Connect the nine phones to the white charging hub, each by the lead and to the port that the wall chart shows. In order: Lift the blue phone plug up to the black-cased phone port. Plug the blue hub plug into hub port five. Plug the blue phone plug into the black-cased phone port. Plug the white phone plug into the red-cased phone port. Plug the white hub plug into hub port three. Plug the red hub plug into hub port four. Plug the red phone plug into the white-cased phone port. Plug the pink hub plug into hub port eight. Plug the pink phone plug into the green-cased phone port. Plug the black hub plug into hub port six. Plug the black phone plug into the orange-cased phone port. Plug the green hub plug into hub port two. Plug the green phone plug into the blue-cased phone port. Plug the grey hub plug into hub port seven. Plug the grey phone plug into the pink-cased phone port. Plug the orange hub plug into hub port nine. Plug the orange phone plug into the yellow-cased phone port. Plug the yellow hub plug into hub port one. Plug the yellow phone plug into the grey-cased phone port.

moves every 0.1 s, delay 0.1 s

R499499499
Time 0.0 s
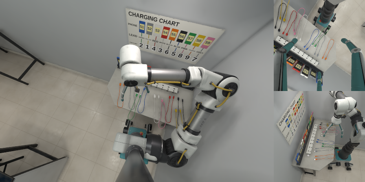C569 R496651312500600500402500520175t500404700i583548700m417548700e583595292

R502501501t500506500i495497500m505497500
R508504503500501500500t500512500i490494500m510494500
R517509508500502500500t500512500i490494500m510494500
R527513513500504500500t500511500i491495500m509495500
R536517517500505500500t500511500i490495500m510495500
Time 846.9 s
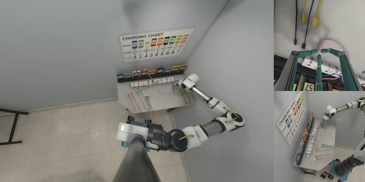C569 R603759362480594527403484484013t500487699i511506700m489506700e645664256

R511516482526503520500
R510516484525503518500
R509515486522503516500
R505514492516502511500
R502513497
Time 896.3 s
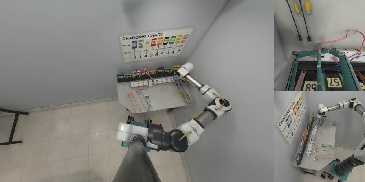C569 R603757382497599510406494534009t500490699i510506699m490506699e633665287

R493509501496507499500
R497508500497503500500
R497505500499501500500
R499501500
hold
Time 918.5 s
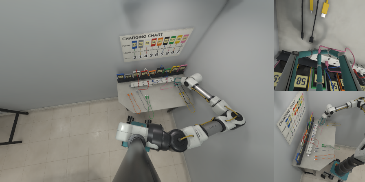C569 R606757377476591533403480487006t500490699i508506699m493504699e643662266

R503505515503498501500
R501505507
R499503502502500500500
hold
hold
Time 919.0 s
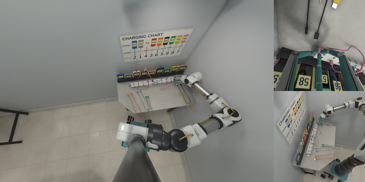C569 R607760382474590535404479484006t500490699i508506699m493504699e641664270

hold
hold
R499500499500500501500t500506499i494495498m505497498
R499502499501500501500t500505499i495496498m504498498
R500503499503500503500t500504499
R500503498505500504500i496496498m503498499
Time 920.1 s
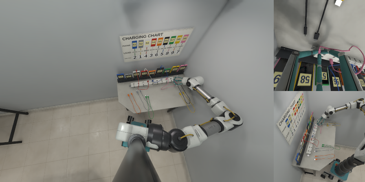C569 R608761382465581547406471480007t500490699i507506699m492505699e643667264

R500504497507500505500
hold
hold
R499501499500500501500i498496499
hold
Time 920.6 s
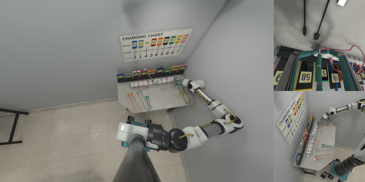C569 R608761383462577552408469478007t500490699i507507699m492505698e643668261

hold
hold
R498502498501500501500
R499503497502501502500
R499504497504501503500
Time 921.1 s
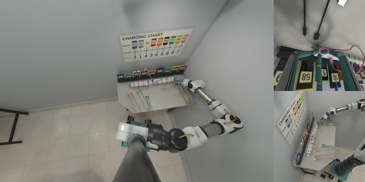C569 R608761383460575553408467478007t500490699i507507699m492505698e644668261

R499504496504500503500
R499504496504500503500
R499504497504500503500
R499504497
hold
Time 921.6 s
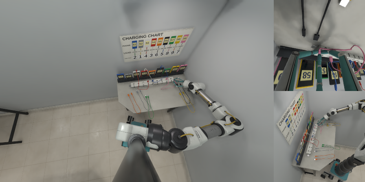C569 R608762383457570558410465476007t500490699i507507699m491505699e644669259

hold
hold
R499500498499500499500t500506498i493493497m508495497
R498497498497500498500t500507498i492492497m509494497
R497492497495500497500
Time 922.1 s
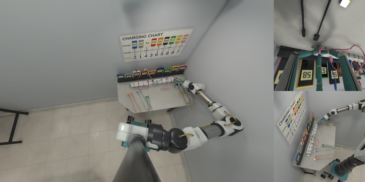C569 R608762382457569558410465476007t500490699i506507699m491505699e644670258

R495487495492501495500
R492483493489503493500t500508497i492493496e501485505
R490481492485504490500
R488481491482506488500
R487481491480507487500
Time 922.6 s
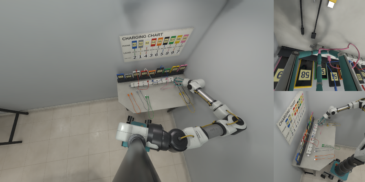C569 R606757379466581548406470484006t500490699i507506699m493504699e644665259

R486483490479508487500
R484484491479508487500
R486487492482507488500
R488489494485506490500
R492493495490504494500
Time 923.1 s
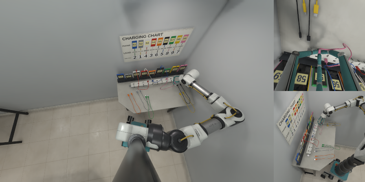C569 R602752373488597522401487502006t500490699i507506699m493504699e640659273

R496495497495502497500
R498498498
hold
hold
Rt500510497i489491496m511494496
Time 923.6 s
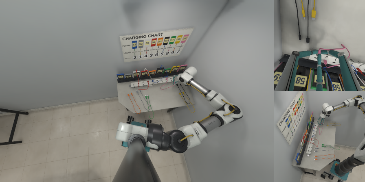C569 R602751373491598518401490505006t500490699i507506699m493504699e639659275

Rt500514495i484488493m516491493
Rt500515495i483488492m517490492
hold
hold
hold
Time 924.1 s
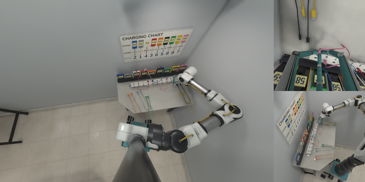C569 R601751373491598518401490505004t500491699i506506699m493504699e639659275

R497494504500502500500t500512496i486489494m514491494
R495488509500505500500t500510497i488490495m512493495
R491477519500510500500t500509497i490491495m510494495
R488469526500514500500i490492496m509494496
R484465533500516499500t500508497i491492496e485487530
R481467536499516499500m508495496e480487537
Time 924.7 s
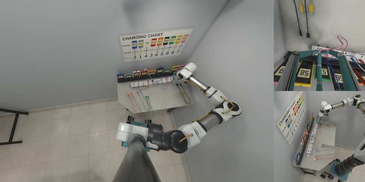C569 R599744380493598519402490517005t500490699i506506699m493504699e637657280

R478476537498514499500i492493497m508495497e476488540
R476485535498511499500t500508498
R475494530498507499500
R475499524499504499500t500507498m507496497
R479503517
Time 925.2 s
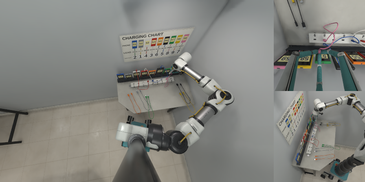C569 R590735394497598517406492534005t500490699i507506699m493504699e628652296

R485503510500501500500
R492501505
hold
hold
hold
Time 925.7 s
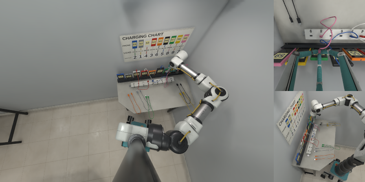C569 R586736398498599517407492535005t500490699i507506699m493504699e623653301

hold
hold
R498498502
R498498506i493493497
R497497510i493494497m506496497
R498497511
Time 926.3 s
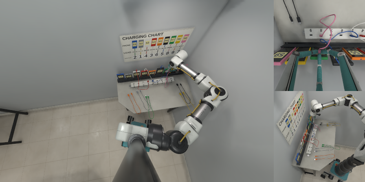C569 R586736399497599517407492535005t500490699i507506699m493504699e622653302

R498496509501501500500t500506498
R498495506503501501500
R498493503505500501500i494494497
R498493502506500501500t500505498i495495497m503499499
R498494502507500501500t500505499i496495498m501499500
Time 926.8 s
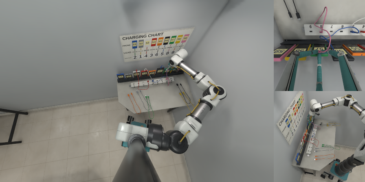C569 R585735403497598520407490535003t500490699i507506699m496503698e621653303

R498494502508500501500
R499495502509500501500
R499495501510500501500
R499496501511500502500
R498497501512500502500
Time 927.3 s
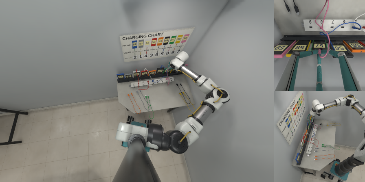C569 R585733405495595532407484533004t500490700i508507700m496502698e625654299

R499498500513500502500e515508479
R499499498513500502500
R499499497510500502500
hold
R498499499
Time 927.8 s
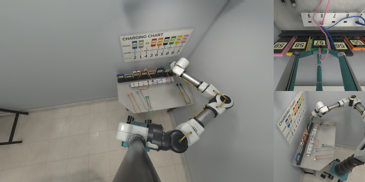C569 R585733406493588548408476530004t500490700i508507700m495502698e631658291

hold
hold
hold
hold
R499498496t500506498i493494497m503499499
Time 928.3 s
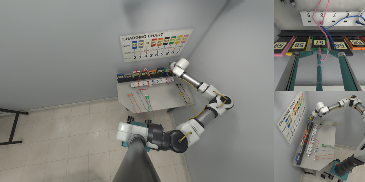C569 R585733406492587548408475530004t500490700i508507700m495502698e632659290

R499496493t500507498i492493497m504498499
R500491491
R500487494498500499500
R499487501491500498500
R498490509483500497500t500507497m504498498
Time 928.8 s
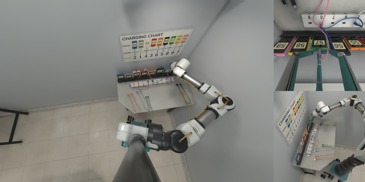C569 R585730405493589546408477531003t500491700i507507700m496502698e632657290

R496494513480500497500
R495497513481500497500t500508497i491492496m505497498e466485542
R496498507487500498500t500507498i492492497m503498499
hold
hold
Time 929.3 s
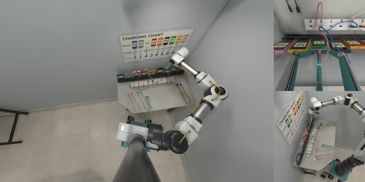C569 R585730407496597524407487535002t500491699i507507700m497502698e622651303

hold
hold
hold
R499499500498500499500
R499499500496500498500
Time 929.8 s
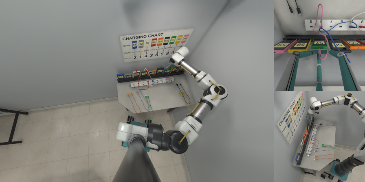C569 R585729407496597523407488535002t500491699i507507700m496502698e621651304

R499500501
R499501501
R499502500499500500500t500507498i493493497m503499499
hold
hold
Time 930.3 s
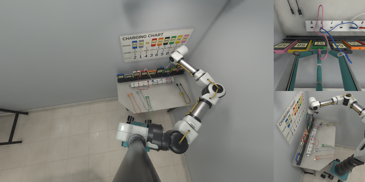C569 R585730407497598520407490535002t500491700i507507700m496502698e619651306

R498499499
R498499499
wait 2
R499500499
R499500499
R499501500
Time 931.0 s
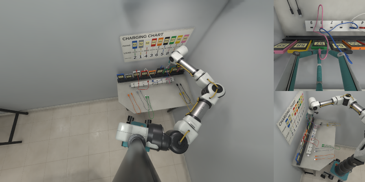C569 R585731407497598520407490535002t500491700i507507700m496502698e618651306

hold
R498501500
R498500500
hold
R499500500
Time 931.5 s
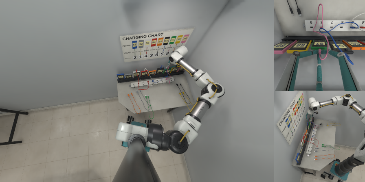C569 R585732408497598520407490535002t500491700i506507700m496502698e618651307

R499501500
hold
R499502499
R499502499i492492496m504498498
Rt500508497m505497498
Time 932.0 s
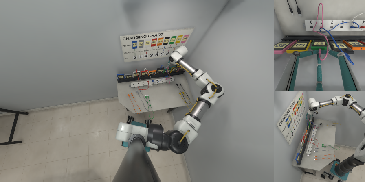C569 R585732408497598520407490535002t500491700i506507700m496502698e618652307

Rt500509497i491491496m506497498
hold
hold
R499501498
hold
R499501497
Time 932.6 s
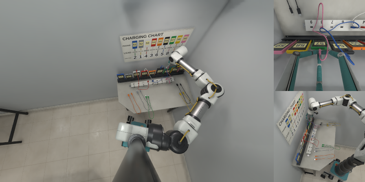C569 R585732408497598520407490535002t500492699i506508699m496502698e618652307

R499501497
R499501497
R499501497
hold
hold
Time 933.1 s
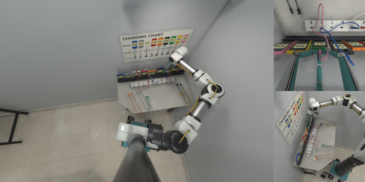C569 R585732408497598520407490535002t500492699i505508699m496502698e618652306

hold
R499499499
R499497499
R499493499
R499490498
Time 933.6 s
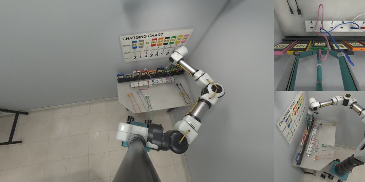C569 R586732407497598520407490535002t500492699i505508699m496502698e618652306

R500489494501501500500
R503490490502504500500
R510493486503509500500
R516497483503514500500
R522502483503519500500e518500479
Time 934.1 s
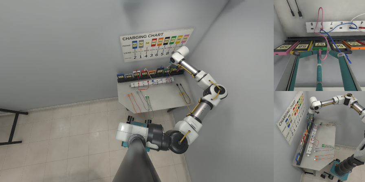C569 R587729405498598522408490539002t500492699i505508700m496502698e622651303

R524508484503523500500
R525514488502525500500
R524520491501527500500
R522526494500527500500
R520531496500527500500
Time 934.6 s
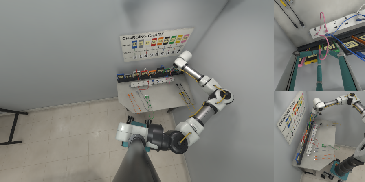C569 R598732399506597525426487566002t500492699i505508700m496502698e627651296

R518531498501525500500
R515529499501522500500
R511527500500517500500e494511507
R508526500499512500500
R505522500499508500500
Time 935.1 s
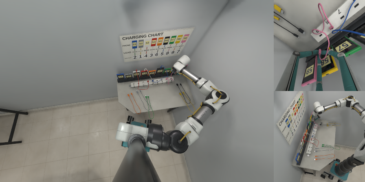C569 R606746398514597521454487588002t500492699i505508700m496502698e626658297

R503517499500505500500
R501509499500503500500
hold
hold
hold
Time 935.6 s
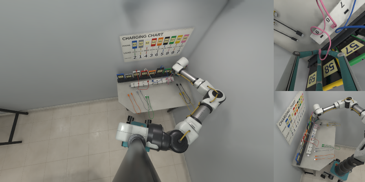C569 R608753399515597519462488592002t500492699i505508700m496502698e624661299

R498503498t500507498i493491497m505498498
R498508498499500501500m504498498
R498513498
R498514498499500501500
R498515498499500501500
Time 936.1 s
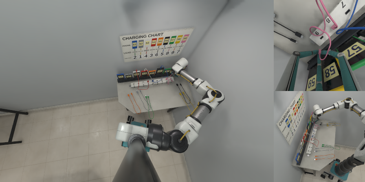C569 R608757398514597518462489592002t500491700i505508700m496502698e624662299

R498514498499500501500t500505498i496493497m502499499
R498512499
R498509499
hold
R499501499
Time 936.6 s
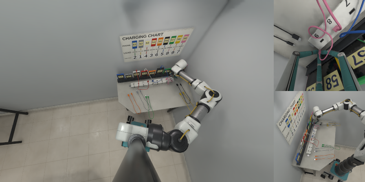C569 R608763398513598517462489592003t500491699i506508699m496502698e623665300

hold
R499499499
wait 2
R498499498
hold
R497499497
R496498496
R496498496
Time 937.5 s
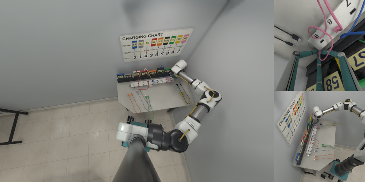C569 R608763398513598517462489592003t500491699i506508699m495502698e623666300

R495498495t500505499i497493498m503499499
Rm503499499
R495498495
R495499495
R494499495
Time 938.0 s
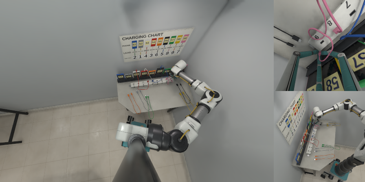C569 R607763397513598517462489592005t500492700i504509699m493504699e623665299

hold
hold
R496499496
hold
hold
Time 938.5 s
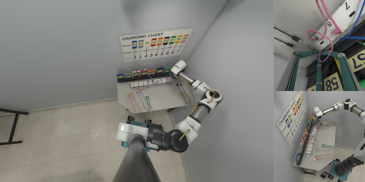C569 R606763396513598517462489592006t500492700i504510699m491504700e623665299

Rt500503499i499492499m506498498
Ri500492499m505498498
R496498497t500502499
R496497497m505498499
Ri501493499m504498499
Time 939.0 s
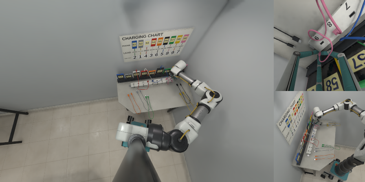C569 R606763396513598517462489592007t500492700i504510699m491505700e623665299

R496496497
R497497497
R497498497
R496500497
hold
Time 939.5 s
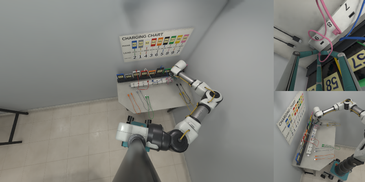C569 R606762396513598517462489592007t500491700i505509699m490504700e623665299

R496501497
hold
hold
hold
R496499498
hold
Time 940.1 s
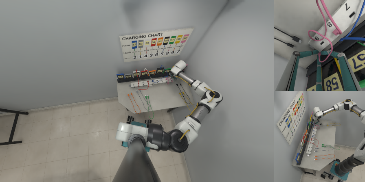C569 R606763396513598517462489592007t500491700i504509699m490504700e623666299

hold
Rt500506498i496491498m510496497
Rt500510496i490488495m515493494
Rt500511496m515493494
hold
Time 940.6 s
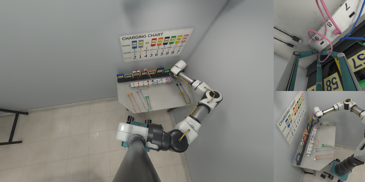C569 R606763396513598517462489592006t500492699i504508699m490503700e623666299

R496499497i491488495
hold
hold
R498499499
R499498501
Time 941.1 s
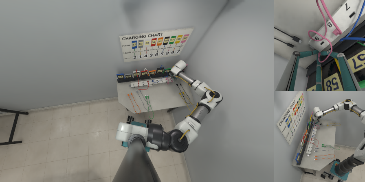C569 R606763396513598517462489592005t500492699i502509699m490502700e623666299

R500496503e497497504
R501492504
R502486504
R502481503
R501478501
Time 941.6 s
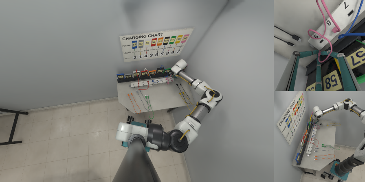C569 R607761398513598517462489592005t500492699i503508699m491502700e623664300

R500478500
R500484499
hold
R499497499499500500500
hold
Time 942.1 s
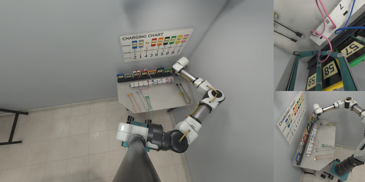C569 R608754398513598517462489592005t500492699i502508699m491502700e624661300

hold
hold
Rt500515494i486485492m520491491
Rt500518493i482483490m524489489
Rm524489489
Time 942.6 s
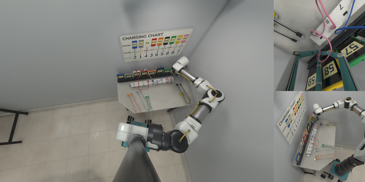C569 R608754398513598516462490592004t500492699i502508699m491502699e624661300

Rt500518493i482482490
hold
hold
hold
Rt500515494m521496491
